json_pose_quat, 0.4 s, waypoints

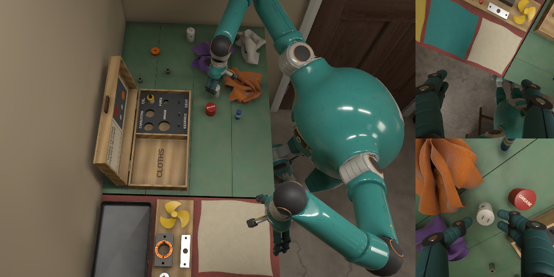R 361 -328 833, 0 0 -100, 77 64 0, 44, tips 0 -31 145, 12 30 147, -12 30 147. L 445 297 1095, 0 0 -100, 0 -100 0, 126, tips 0 75 145, 12 -74 147, -12 -74 147. Base. Camera 722 465 2126, -17 -40 -90, -95 32 4
{"right": {"position": [0.361, -0.328, 0.833], "rotation": [0.003, 0.422, 0.907, 0.000], "gripper": 0.044, "thumb": [0.000, -0.031, 0.145], "index": [0.012, 0.030, 0.147], "middle": [-0.012, 0.030, 0.147]}, "left": {"position": [0.445, 0.297, 1.095], "rotation": [0.000, -1.000, 0.000, 0.000], "gripper": 0.126, "thumb": [0.000, 0.075, 0.145], "index": [0.012, -0.074, 0.147], "middle": [-0.012, -0.074, 0.147]}, "base": [0.000, 0.000, 0.000]}

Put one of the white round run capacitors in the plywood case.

{"right": {"position": [0.361, -0.328, 0.811], "rotation": [0.004, 0.422, 0.907, 0.001], "gripper": 0.045, "thumb": [0.000, -0.032, 0.145], "index": [0.012, 0.031, 0.147], "middle": [-0.012, 0.031, 0.146]}}
